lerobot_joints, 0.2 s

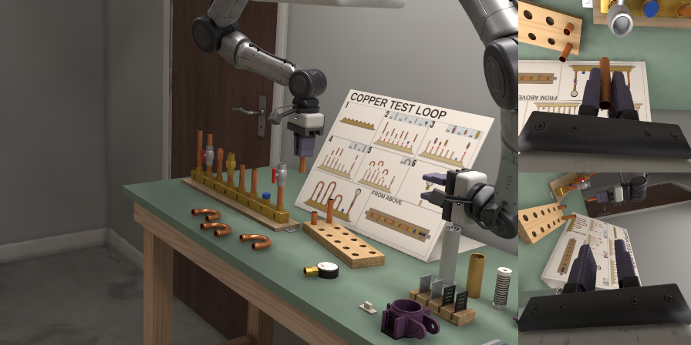R joints -30 53 -34 94 146 -67 -55, 105 -245 233, 0 100 -1, 0 1 100, 27. L joints 3 54 -71 127 18 -76 66, 158 224 196, 0 0 -100, 14 99 0, 14. Torso joints 724. Base. Camera -902 -1077 586, 56 79 -26, 82 -57 5
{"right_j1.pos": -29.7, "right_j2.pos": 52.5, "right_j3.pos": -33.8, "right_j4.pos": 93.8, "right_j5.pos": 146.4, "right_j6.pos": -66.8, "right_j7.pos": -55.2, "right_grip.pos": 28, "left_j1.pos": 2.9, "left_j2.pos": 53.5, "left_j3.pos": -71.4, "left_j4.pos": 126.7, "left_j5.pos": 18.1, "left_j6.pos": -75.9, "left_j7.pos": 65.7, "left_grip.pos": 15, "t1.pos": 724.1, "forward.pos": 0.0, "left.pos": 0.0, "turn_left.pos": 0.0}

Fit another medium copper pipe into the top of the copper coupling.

{"right_j1.pos": -29.7, "right_j2.pos": 52.5, "right_j3.pos": -33.8, "right_j4.pos": 93.8, "right_j5.pos": 146.4, "right_j6.pos": -66.8, "right_j7.pos": -55.2, "right_grip.pos": 28, "left_j1.pos": 0.3, "left_j2.pos": 62.2, "left_j3.pos": -69.5, "left_j4.pos": 128.3, "left_j5.pos": 19.5, "left_j6.pos": -68.8, "left_j7.pos": 66.1, "left_grip.pos": 0, "t1.pos": 724.1, "forward.pos": 0.1, "left.pos": -0.1, "turn_left.pos": 0.0}
